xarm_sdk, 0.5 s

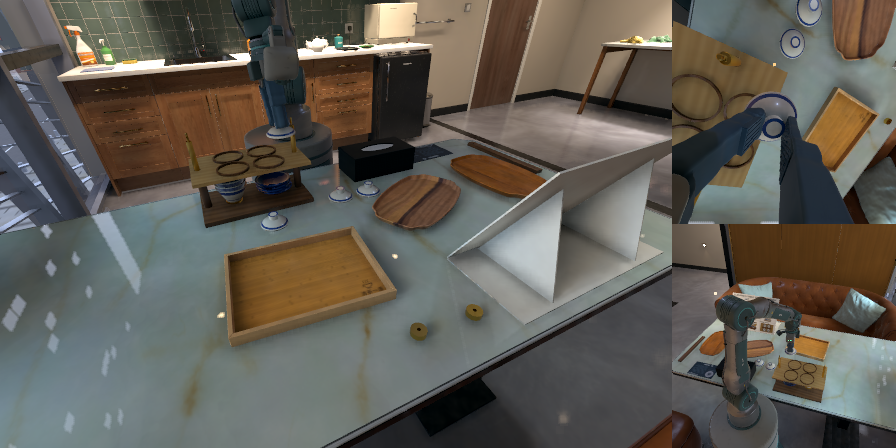R 357 -272 974, 21 -4 -98, 95 -25 21, 24. Base. Camera 988 -703 1187, -60 57 -56, 71 71 -3
arm.set_servo_cartesian([356.7, -271.8, 974.4, 167.9, -0.9, 75.4])
arm.set_gripper_position(227)
base.move(0.0, 0.0, 0.0)

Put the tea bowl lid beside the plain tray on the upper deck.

arm.set_servo_cartesian([245.2, -340.4, 944.5, 168.2, -0.2, 75.2])
arm.set_gripper_position(0)
